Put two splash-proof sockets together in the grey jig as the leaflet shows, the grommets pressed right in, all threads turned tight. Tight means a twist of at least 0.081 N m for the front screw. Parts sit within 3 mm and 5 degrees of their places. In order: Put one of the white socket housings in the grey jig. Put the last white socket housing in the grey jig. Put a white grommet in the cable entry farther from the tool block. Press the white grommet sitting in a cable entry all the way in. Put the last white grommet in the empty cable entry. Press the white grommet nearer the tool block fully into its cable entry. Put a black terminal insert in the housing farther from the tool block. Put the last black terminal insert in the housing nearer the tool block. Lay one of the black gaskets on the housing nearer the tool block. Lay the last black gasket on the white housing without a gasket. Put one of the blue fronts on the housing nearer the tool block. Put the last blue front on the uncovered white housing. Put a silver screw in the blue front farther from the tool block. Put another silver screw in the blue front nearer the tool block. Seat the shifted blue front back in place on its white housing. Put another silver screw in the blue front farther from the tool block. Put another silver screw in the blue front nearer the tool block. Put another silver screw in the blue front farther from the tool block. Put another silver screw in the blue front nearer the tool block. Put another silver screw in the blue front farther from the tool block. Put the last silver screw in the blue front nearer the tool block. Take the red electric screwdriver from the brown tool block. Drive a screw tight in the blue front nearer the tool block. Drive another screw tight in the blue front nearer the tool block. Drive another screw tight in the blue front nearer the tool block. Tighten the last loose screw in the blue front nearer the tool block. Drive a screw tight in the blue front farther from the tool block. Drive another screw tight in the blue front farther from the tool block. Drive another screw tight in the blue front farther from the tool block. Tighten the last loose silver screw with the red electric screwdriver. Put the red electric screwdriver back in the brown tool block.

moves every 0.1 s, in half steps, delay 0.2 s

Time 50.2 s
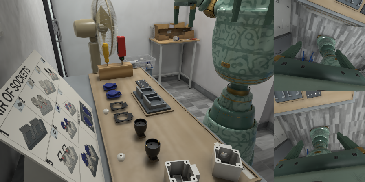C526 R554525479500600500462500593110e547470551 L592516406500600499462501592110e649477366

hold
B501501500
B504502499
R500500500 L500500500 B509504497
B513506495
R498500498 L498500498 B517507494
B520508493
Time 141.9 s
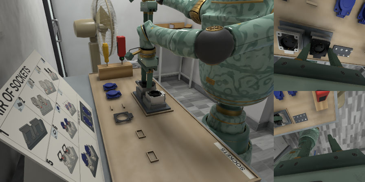C526 R513531498500600500470500595054e539490564 L508579427498600506470494595056e546524363

L500502500494502499500
L502502500494502499500
L500502500496500499500
L500502500498500498510
L500500500500500500507
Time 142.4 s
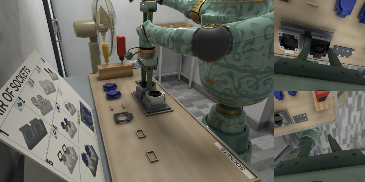C526 R513531498501600500470500595054e539490564 L508580427499600501470499596056e545522365

L500498500
L502484500
L499474494500500500509
L480478465
L459492432
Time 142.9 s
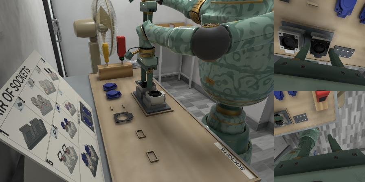C526 R513531498501600500470500595054e539490564 L508578427499600501470499596063e545520365

L450500412
L447502406
L447500406
L447500410
L447504410
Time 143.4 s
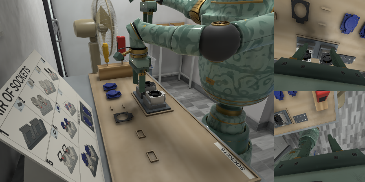C526 R513531498501600500470500595054e539490564 L496576407500600501470499596072e548521356

L450510413498498500500
L461522432
L473532454
L486540478
L495540493
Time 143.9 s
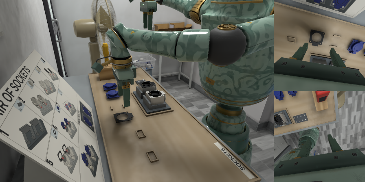C526 R513531498500600500470500595054e539490564 L484580386501600500470500595072e549523355

L500526500
hold
hold
hold
L504516499
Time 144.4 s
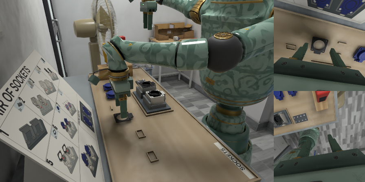C526 R513531498501600500470500595054e539490564 L483586384500600500470500595072e549526356

L506532499
L504534499
L502526500
L502514502
hold
